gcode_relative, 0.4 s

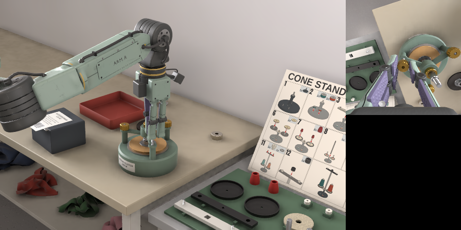R 490 -373 935, 0 0 -100, 26 97 0, 23. Base. Camera -433 -1293 1571, 67 62 -42, 69 -73 2

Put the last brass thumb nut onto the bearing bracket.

G91 G1 X-0.4 Y-0.2 Z-10.7 A0.0 B0.0 C3.8 S14.9
